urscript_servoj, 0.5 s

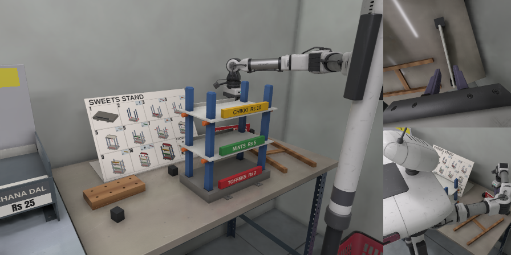R joints 17 88 -95 73 -90 85 -46, 824 202 135, 0 0 -100, 98 21 0, 30. Torso joints 663. Base. Camera -376 635 457, 93 -18 -31, -19 -98 1
servoj([0.3040, 1.5400, -1.6517, 1.2765, -1.5747, 1.4873, -0.8097])
rq_move(185)
set_torso([0.663])
set_base([0.000, 0.000, 0.0000])

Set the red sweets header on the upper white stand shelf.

servoj([0.2978, 1.4877, -1.6869, 1.2465, -1.6075, 1.4304, -0.8233])
set_base([0.000, 0.000, 0.0001])
